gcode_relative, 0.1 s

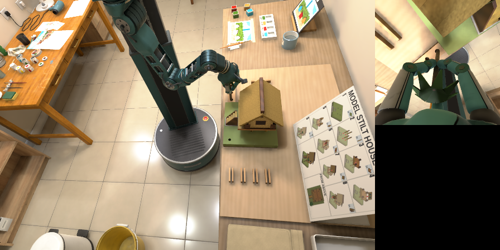R 237 339 121, -2 4 -100, 7 -100 -4, 6, tips 0 -11 152, 7 4 151, -12 7 152. Base. Camera 936 177 975, -55 -8 -83, 17 96 -20

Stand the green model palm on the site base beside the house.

G91 G1 X-1.0 Y1.0 Z-0.1 A-0.5 B-0.3 C0.0 S0.0
